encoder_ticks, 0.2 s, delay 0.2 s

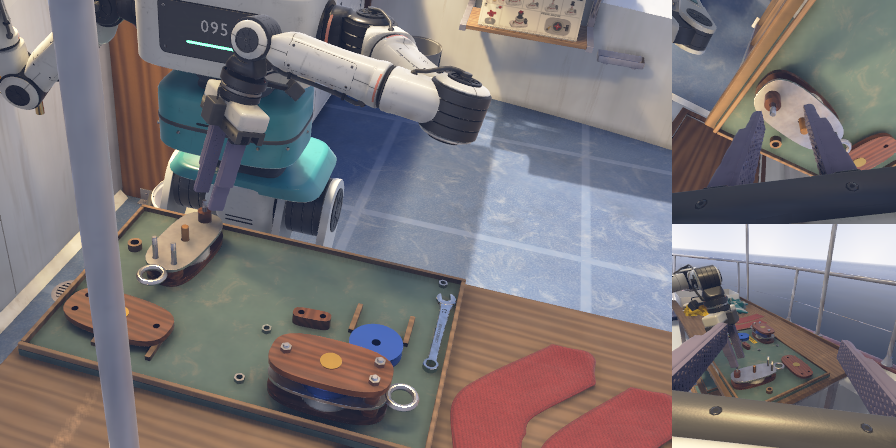R joints -4 41 80 137 -45 89 -5, 252 -279 332, 60 80 -7, 79 -60 -7, 128. L joints 95 39 -79 134 -90 87 -128, 342 70 103, 21 -20 -96, 70 72 0, 46. Torso joints 295. Base. Camera 1278 471 770, -80 -17 -58, -26 96 8
2005,2511,2954,3612,1537,3056,1989,128,3133,2488,1152,3574,1020,3039,591,46,295,0,0,2048

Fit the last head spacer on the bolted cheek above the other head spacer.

2005,2511,2954,3612,1537,3056,1989,128,3127,2605,1155,3547,1019,3070,615,70,295,0,0,2048
